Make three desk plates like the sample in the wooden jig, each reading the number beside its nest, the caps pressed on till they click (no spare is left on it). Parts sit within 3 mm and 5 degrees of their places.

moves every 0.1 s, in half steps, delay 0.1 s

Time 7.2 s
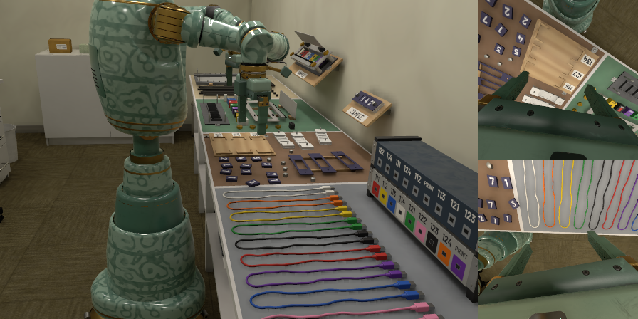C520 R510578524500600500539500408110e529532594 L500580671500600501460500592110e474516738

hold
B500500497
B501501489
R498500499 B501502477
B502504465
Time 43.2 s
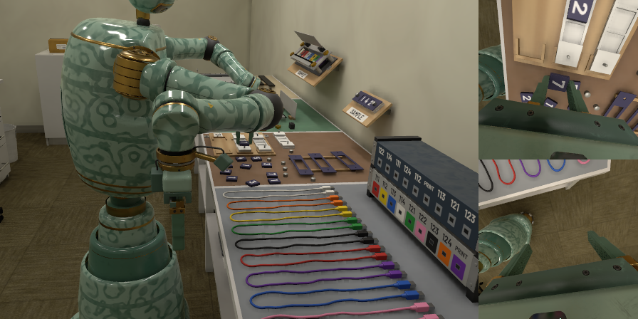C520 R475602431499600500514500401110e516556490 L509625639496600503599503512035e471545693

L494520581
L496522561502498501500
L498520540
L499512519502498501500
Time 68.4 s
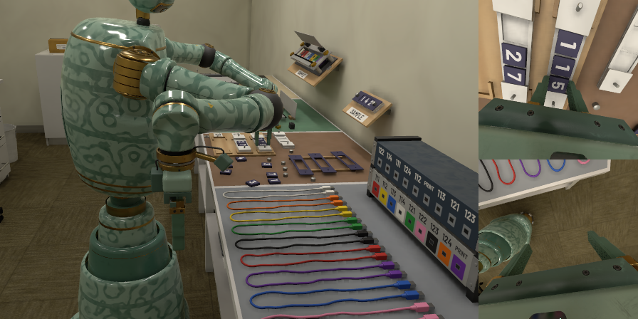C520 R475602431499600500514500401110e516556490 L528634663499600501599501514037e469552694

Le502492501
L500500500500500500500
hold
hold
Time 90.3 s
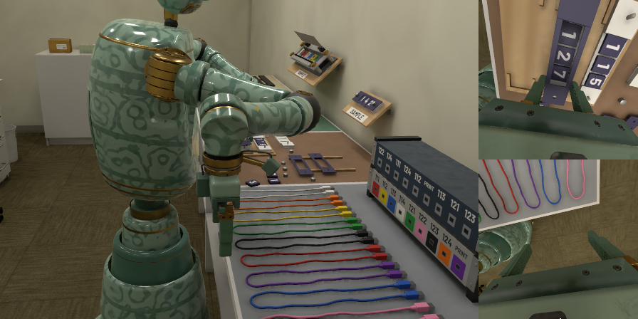C520 R495602426499600500515500401110e536556486 L509629656500600500599500514047e460548703

L500510500
L500512500
L500510500
L498510499
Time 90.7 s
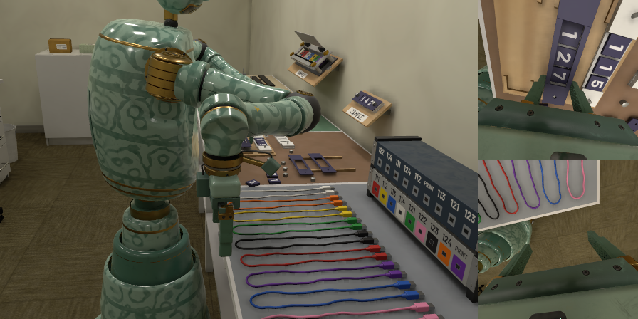C520 R495602426499600500515500401110e536556486 L509632657500600500599500514047e460549703

L498510499
L500506500
L500500500
hold
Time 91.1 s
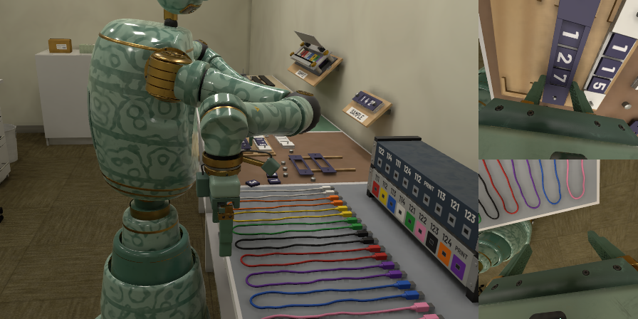C520 R495602426499600500515500401110e536556486 L508633656500600500599500514047e460550702

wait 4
L500500500500500500510
L500500500500500500508
hold
hold
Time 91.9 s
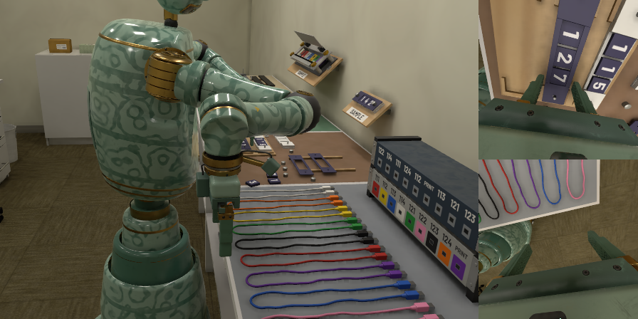C520 R495602426499600500515500401110e536556486 L509633656500600500599500514055e460550702

hold
hold
L505478498
L516460493500500500504
L537460482
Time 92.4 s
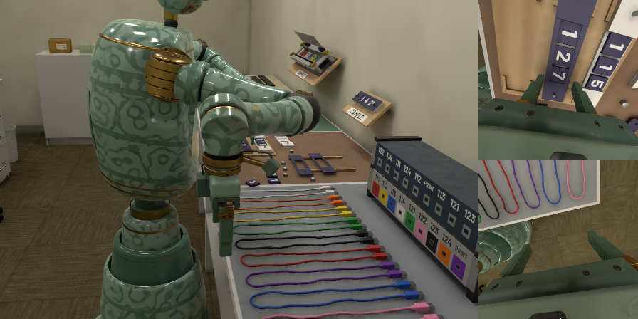C520 R495602426499600500515500401110e536556486 L510630656500600500599500514056e460549702

L563472471
L583484461
L589494457
L592498456
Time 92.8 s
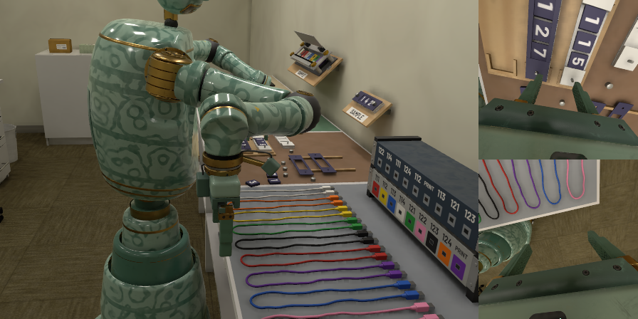C520 R495602426499600500515500401110e536556486 L524625649500600500599500514059e472548699

L591498458
L591500458
L591500458
L591500458
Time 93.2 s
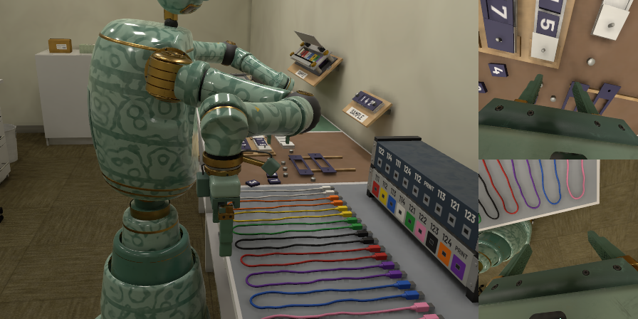C520 R495602426499600500515500401110e536556486 L543625640499600500599501514059e491549688

L594500457e570502430
L594502457
L591502458501500498500
L583506461
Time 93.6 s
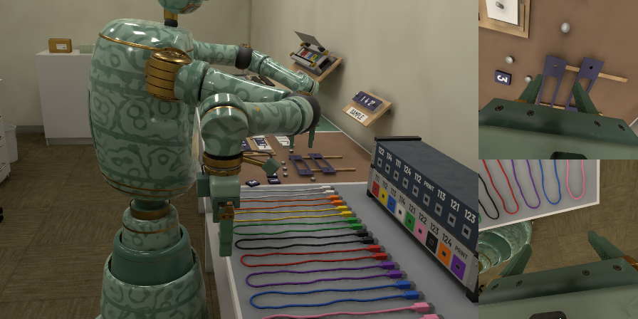C520 R495602426499600500515500401110e536556486 L563625630499600500599501514059e506550673

L578508466
L561512474
L543512482
L523508492
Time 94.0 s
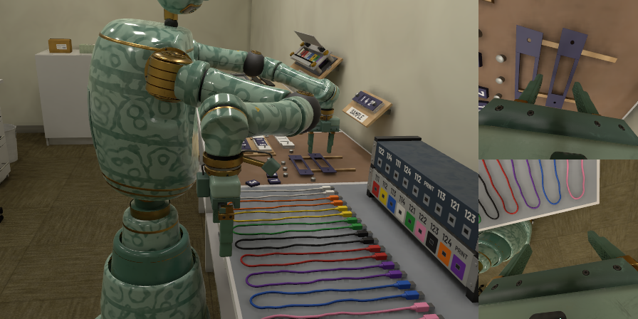C520 R495602426499600500515500401110e536556486 L578627623499600500599501514059e515554656

hold
hold
hold
hold
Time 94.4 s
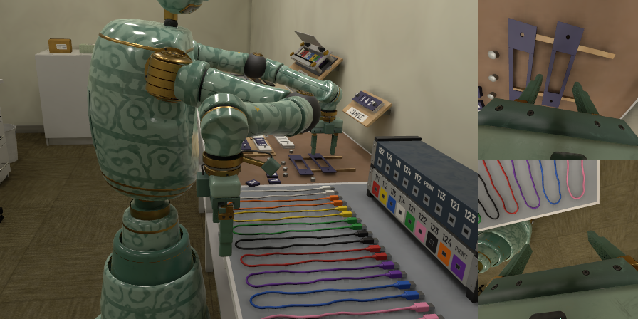C520 R495602426499600500515500401110e536556486 L580628622500600500599500514059e516555652

hold
L499514502
L497530503
L497536501502502501500
L497532501
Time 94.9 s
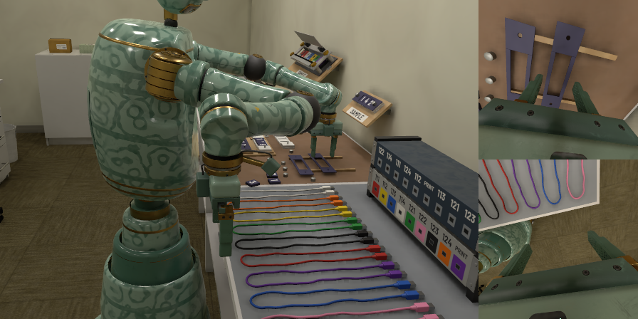C520 R495602426499600500515500401110e536556486 L580631623500600501599500514059e516557652

L500522500
L500514500
hold
hold
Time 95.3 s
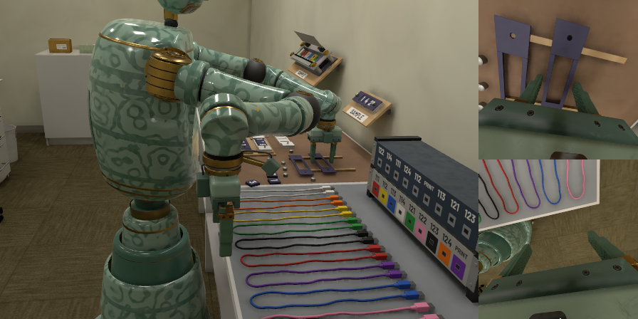C520 R495602426499600500515500401110e536556486 L580637623499600501599500513059e516560649

L498498499500500500479
hold
hold
hold
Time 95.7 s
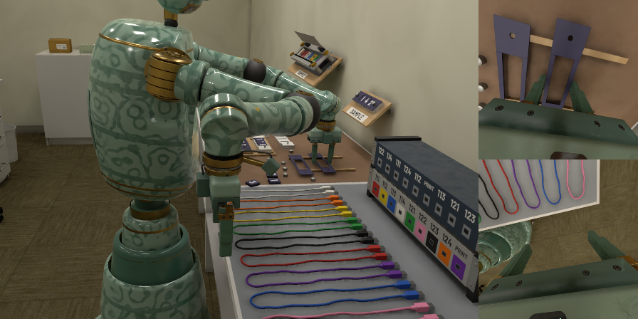C520 R495602426499600500515500401110e536556486 L579637623499600501599500513047e516560649

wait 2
L494476504
L488454510
L468448528e482458564
L448454546
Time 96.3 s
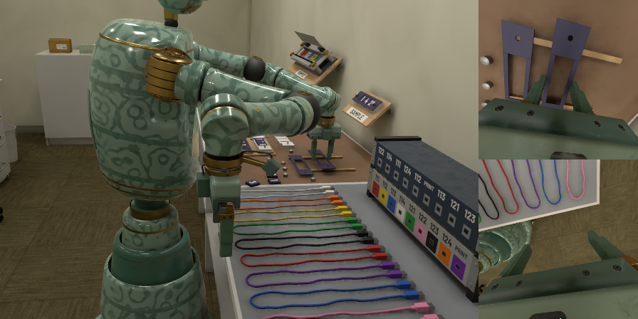C520 R495602426499600500515500401110e536556486 L578632624500600502599500513047e516557653

L431470561
L422486569
L416496573499498502500
L416498573
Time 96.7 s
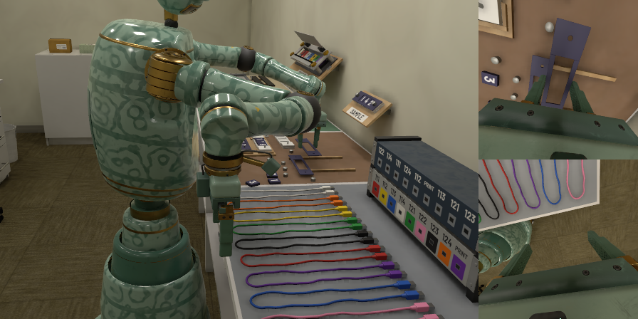C520 R495602426499600500515500401110e536556486 L565626636500600501599500513047e506551672

L416500573
L416502575
L417502575
L418504573
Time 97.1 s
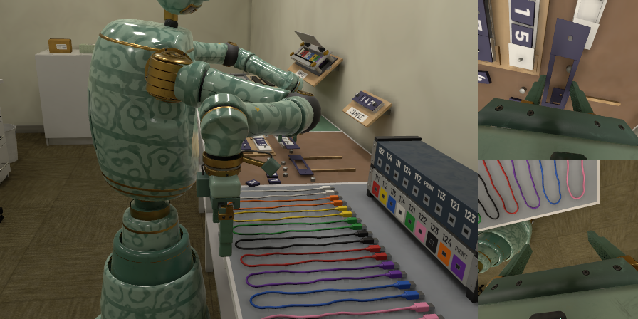C520 R495602426499600500515500401110e536556486 L548626652500600501599500514047e490549689

L422506569
L429508561
L445508547
L461508534
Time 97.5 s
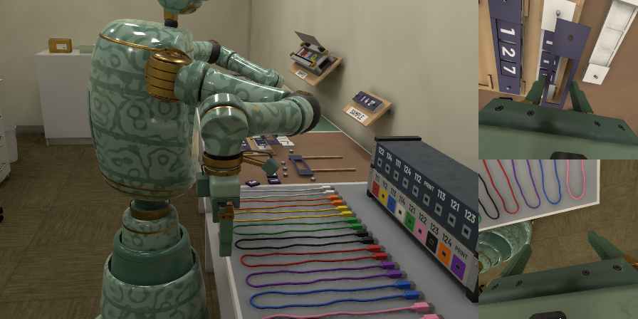C520 R495602426499600500515500401110e536556486 L532627666500600501599500514047e472549699

L480504518
L493502506
hold
hold
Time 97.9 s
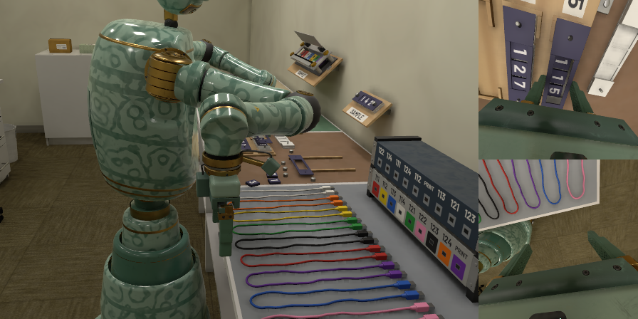C520 R495602426499600500515500401110e536556486 L527628671499600501599501514047e466549701

hold
L497500501
L497504501
L497508501
L499510502
L499510502
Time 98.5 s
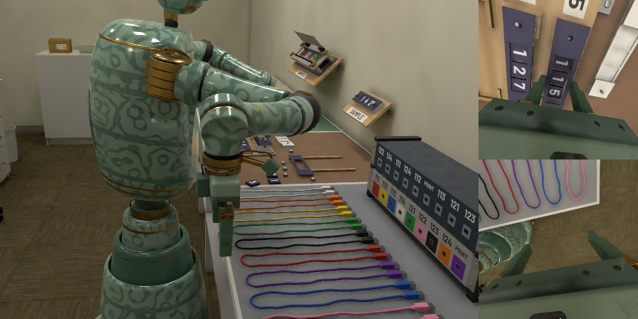C520 R495602426499600500515500401110e536556486 L527629671499600501599501514047e466549701

L498510499
L498510499e507494498
L500510500e507494498
L500510500e505502498
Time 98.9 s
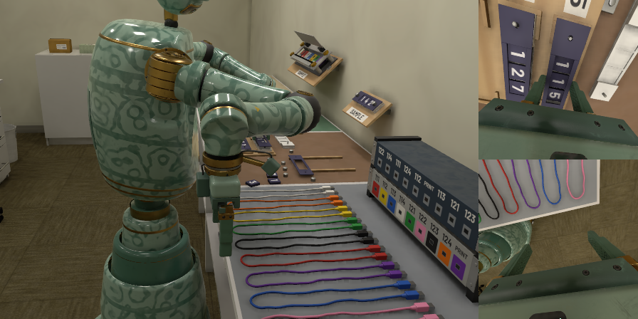C520 R495602426499600500515500401110e536556486 L526631671499600501599501514047e467549701

L500510500e503510497
L500508500e503504499
Le503502499
hold
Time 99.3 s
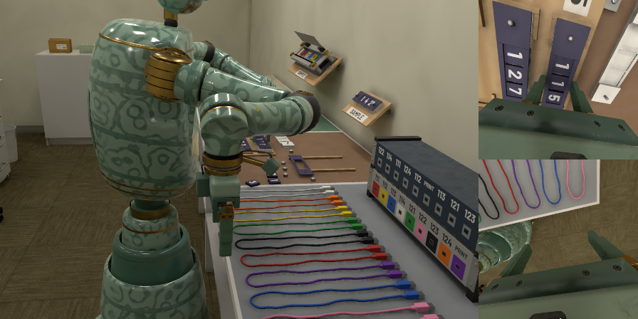C520 R495602426499600500515500401110e536556486 L527634671499600501599501514047e467550700

hold
hold
L500500500500500500510
L500500500500500500508
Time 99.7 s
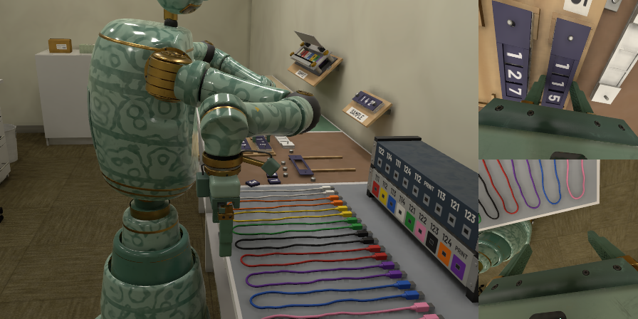C520 R495602426499600500515500401110e536556486 L527634671499600501599501514047e467550700

hold
hold
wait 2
L503480497
L511460494500500500472
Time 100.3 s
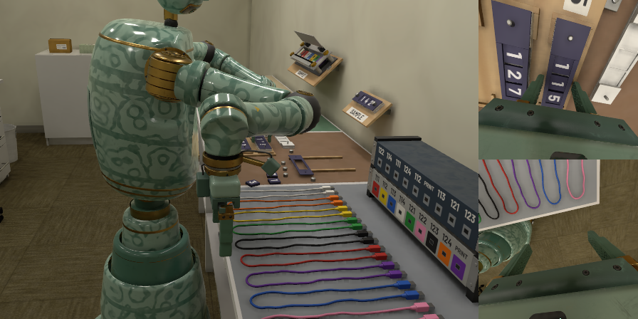C520 R495602426499600500515500401110e536556486 L527634671499600501599501514055e467550700

L533458481
L558468467
L577484457
L584496453
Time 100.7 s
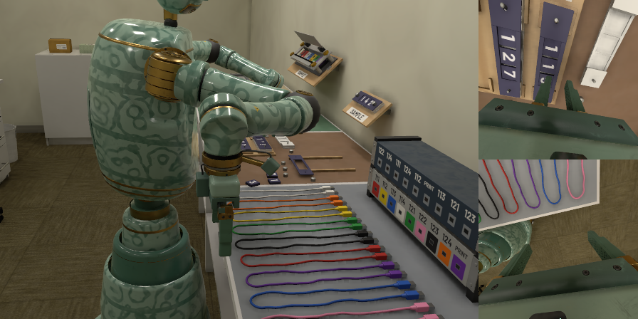C520 R495602426499600500515500401110e536556486 L536626666499600501599501514027e473548698

L579508456
L570514458
L555518468
L538516478
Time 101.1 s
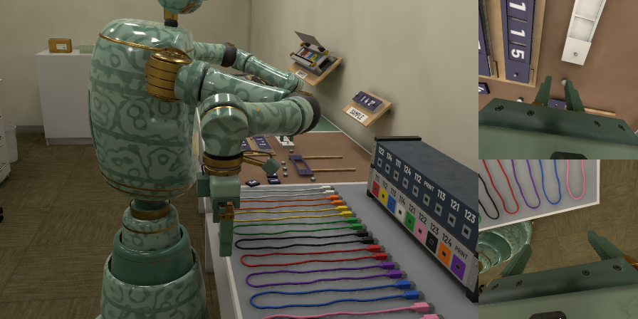C520 R495602426499600500515500401110e536556486 L552628656499600501599501514027e490550689

L519510490
hold
hold
hold
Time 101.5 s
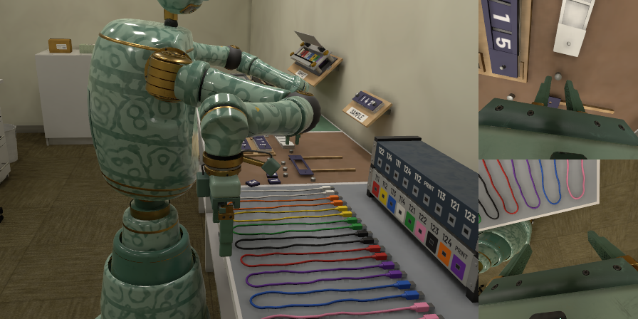C520 R495602426499600500515500401110e536556486 L556630654499600501599501514027e495552685

hold
L500514500
L500530500
L498534499e504512495
L498530499501500498500e504508495
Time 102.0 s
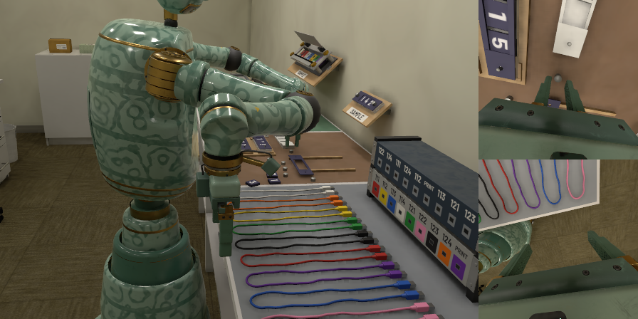C520 R495602426499600500515500401110e536556486 L556633654499600501599501514027e495554684

L500520500
L500512500
hold
hold
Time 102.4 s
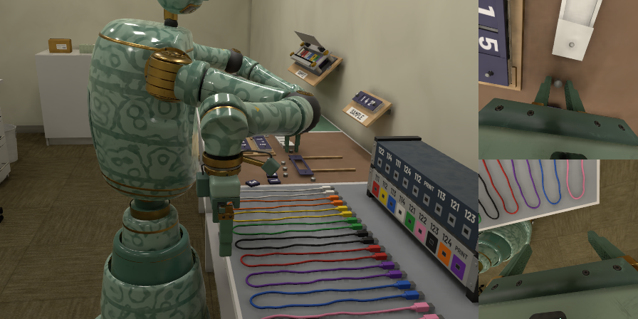C520 R495602426499600500515500401110e536556486 L556638654500600501599500514027e496556683

L498498499500500500481
hold
hold
hold
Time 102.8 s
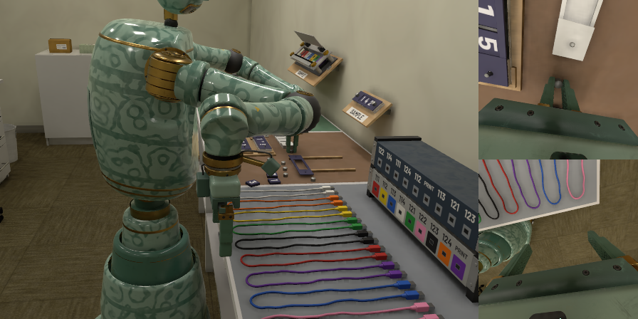C520 R495602426499600500515500401110e536556486 L555638654500600501599500514015e495556683

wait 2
L496476505
L491452512
L475440527
L457442545
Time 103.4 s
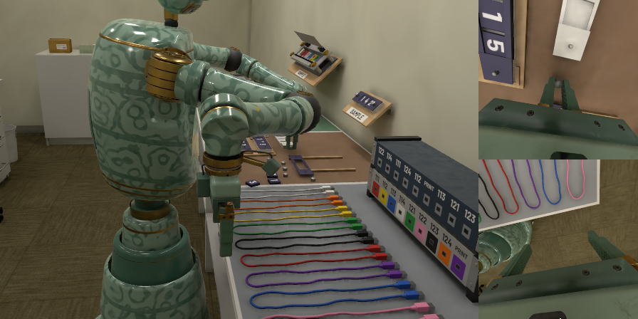C520 R495602426499600500515500401110e536556486 L555633656500600501599500514015e494553685

L439460564
L427482577
L425496583
L425502583
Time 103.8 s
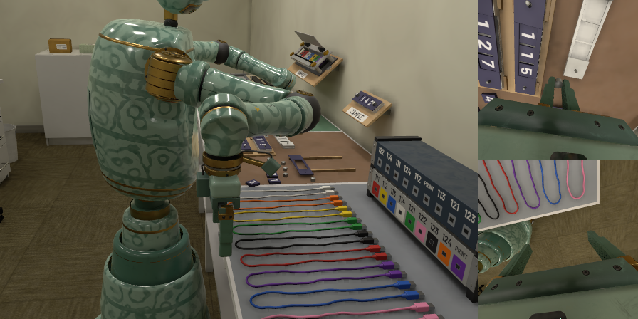C520 R495602426499600500515500401110e536556486 L543625668500600501599500514015e480548695

L429504578
L435506569
L449510553
L466510538
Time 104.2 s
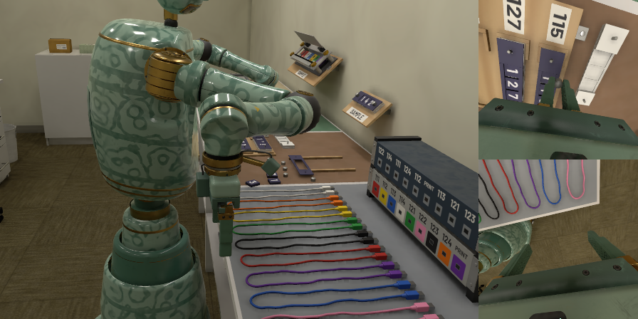C520 R495602426499600500515500401110e536556486 L528625685500600501599500514015e462548702

L481506521
hold
hold
hold
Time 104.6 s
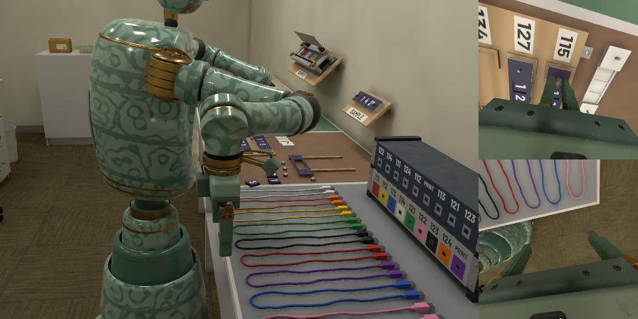C520 R495602426499600500515500401110e536556486 L524627690499600501599500514015e457548703

hold
L498506499
L498514499
L498516499
L500514500
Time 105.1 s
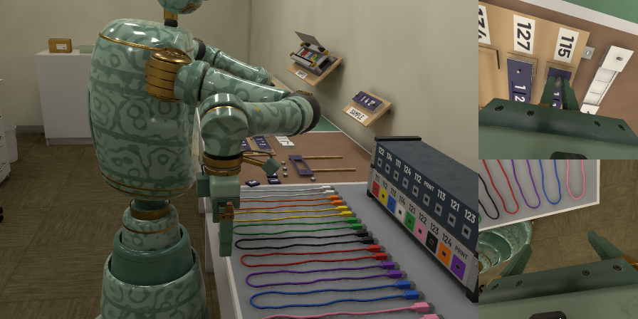C520 R495602426499600500515500401110e536556486 L524628690499600501599501514015e457548703

L500512500
L500510500
hold
hold
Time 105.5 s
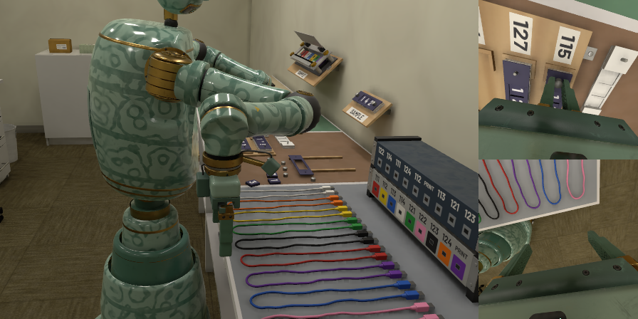C520 R495602426499600500515500401110e536556486 L524631690499600501599501514015e458549703

L498500499
hold
L500500500500500500510
L500500500500500500508
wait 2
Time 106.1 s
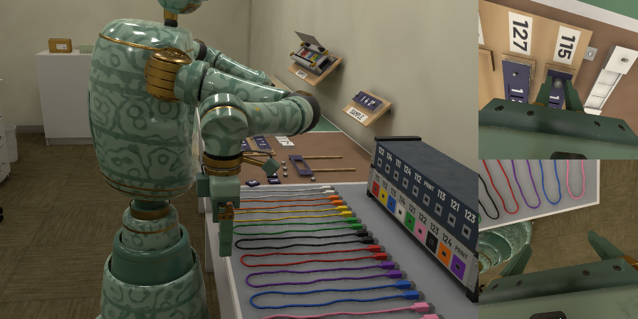C520 R495602426499600500515500401110e536556486 L524631690499600501599500514025e458549703

hold
hold
L500484500
L499472502
L498478499
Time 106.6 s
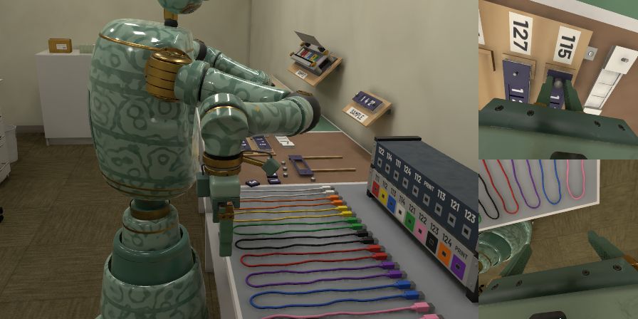C520 R495602426499600500515500401110e536556486 L524630690499600501599500514023e458549703

L498492499
hold
L500500500500500500477
hold
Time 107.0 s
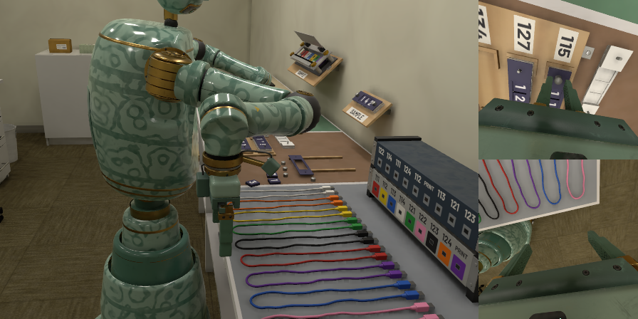C520 R495602426499600500515500401110e536556486 L524628690499600501599500514023e457548703

hold
hold
hold
L500506500
L500512500
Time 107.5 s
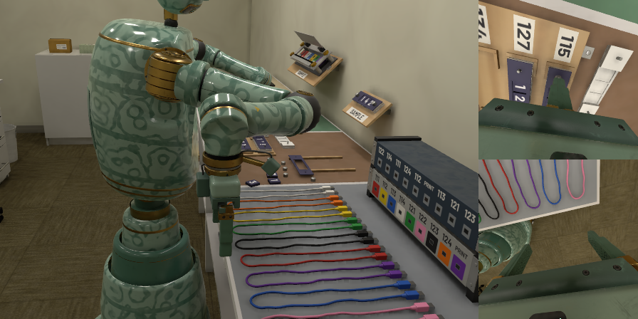C520 R495602426499600500515500401110e536556486 L524628690499600501599500514000e457548703

L500516500
L498518499
L497522501
L498524499
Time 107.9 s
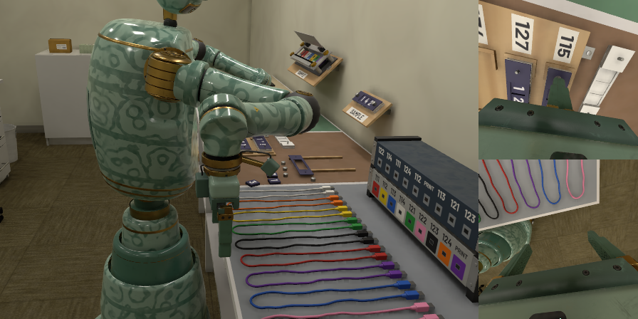C520 R495602426500600500515500401110e536556486 L524629690500600502599500514000e458549703

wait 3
L498502499
L501484492497500501527
L514476463e513488499
L527476431e542488492
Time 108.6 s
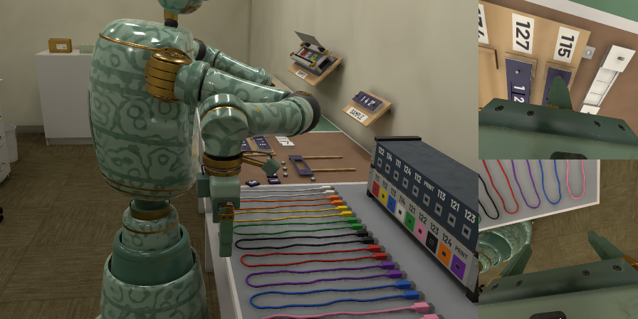C520 R495602427499600500515500401110e536556486 L524628690499600501599501514000e457549703

L536486413e559496486
L539496406
L537500403
L537498403
